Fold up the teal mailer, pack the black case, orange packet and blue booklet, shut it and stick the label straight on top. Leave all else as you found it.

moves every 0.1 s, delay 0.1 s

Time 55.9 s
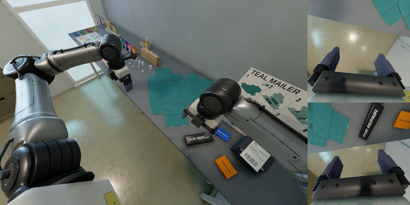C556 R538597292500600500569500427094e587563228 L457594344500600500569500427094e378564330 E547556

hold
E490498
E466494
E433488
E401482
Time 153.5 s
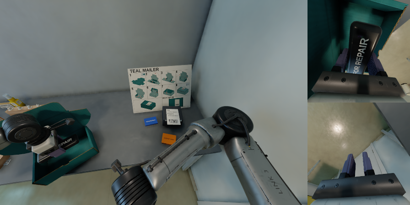C547 R486615252500600500550500587022e555573294 L388620292500600500561500421052e346564223 E500547

hold
L500515500
L500531500
L500537500
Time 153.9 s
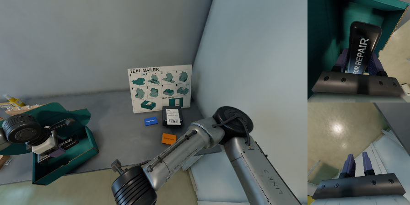C547 R486615252500600500550500587022e556573294 L388624292500600500561500421052e347565223 E500547

L500536500
L500532500
L500528500
L500521500
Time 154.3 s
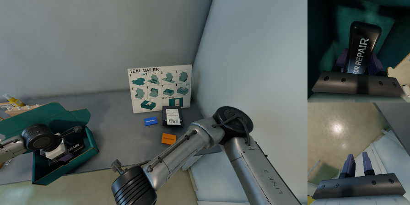C547 R486615252500600500550500587022e555573294 L388638292500600500561500421052e347567226 E500547

L500514500500500500513e500506502
L500506500e499505500
hold
hold
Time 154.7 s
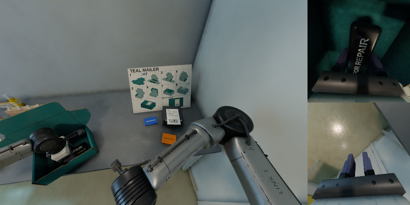C547 R486615252500600500550500587022e555573294 L388644292500600500561500421053e348569227 E500547

L500500500
hold
L500500500
hold
L500497500
L500479500
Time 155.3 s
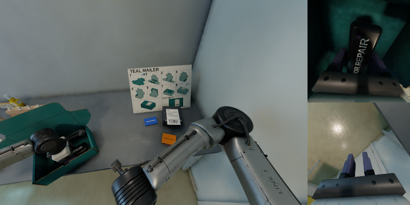C547 R486615252500600500550500587022e555574294 L388645292500600500561500421065e347570227 E500547

L500460500
L500452501
L503454503500500500529
L513465510500497500500
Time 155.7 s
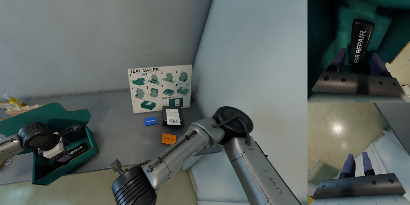C547 R486615252500600500550500587022e556573294 L388631292500600500561500421065e347568224 E500547

L525477519500494500500
L538490529500492500500e517484544
L546498536500490500500e526483556
L550501539500490500500e530486556
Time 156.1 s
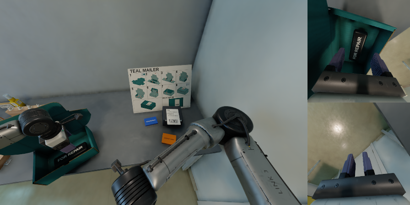C547 R486616252500600500550500587022e556574294 L401620302500600500569500427079e353561241 E500547

L550502538500490500500e534491554
L551502535500489500500e537492550
L551502531500489500500
L553503524500490500500
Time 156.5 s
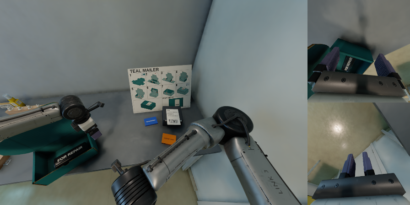C547 R486615252500600500550500587022e555573294 L423620318500600499580500439094e369557263 E500547

L555504515501491500500
L558505504501492500500e535498529
L560506496500492499500e537497527
L561506492500492499500e540499526
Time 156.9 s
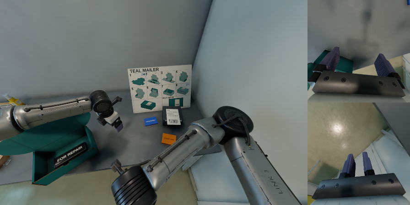C547 R486615252500600500550500587022e555573294 L447622323500600500587500451094e386557277 E500547

L561506492500492500500e542500524
L561506491500492500500e546501523
L562506491500492500500e549502521
L562506491501493500500e550504518
